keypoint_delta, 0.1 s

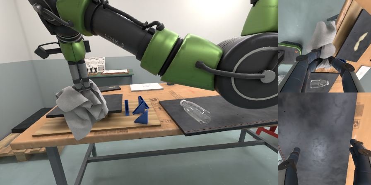R 608 235 816, 0 100 0, -19 0 98, 126, tips 0 -75 146, 12 74 147, -12 74 147. L -178 102 402, -3 97 25, -39 -24 89, 0, tips 0 6 146, 12 -6 147, -12 -6 147. Base. Camera 367, -1 31 95, 100 3 0

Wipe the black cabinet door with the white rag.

R500500500 L500500499t500469479i500524486m500524486 B527554461
